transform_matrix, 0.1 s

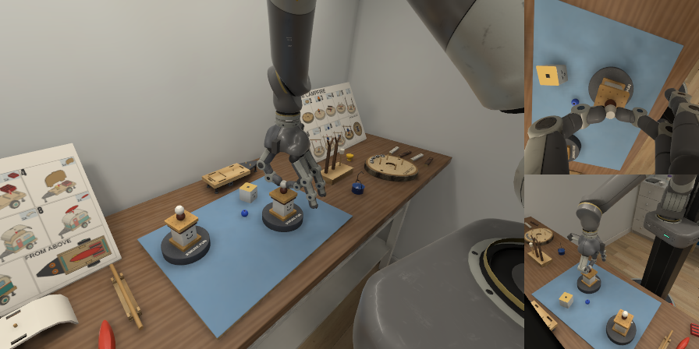R 556 -1 924, 0 0 -100, -85 -53 0, 12, tips 0 -21 157, 30 97 175, 0 15 159, -30 96 176. Base. Camera 48 324 1297, 78 -39 -49, -45 -89 0
matrix: 0.527 -0.850 0.000 0.556 -0.850 -0.527 0.005 -0.001 -0.004 -0.002 -1.000 0.924; gripper: 0.012; thumb: 0.000 -0.021 0.157; index: 0.030 0.097 0.175; middle: 0.000 0.015 0.159; ring: -0.030 0.096 0.176
base: 0.000 0.000 0.000

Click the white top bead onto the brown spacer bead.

matrix: 0.527 -0.850 -0.002 0.556 -0.850 -0.527 0.004 -0.001 -0.005 -0.001 -1.000 0.916; gripper: 0.000; thumb: 0.000 -0.005 0.149; index: 0.030 0.096 0.176; middle: 0.000 -0.009 0.144
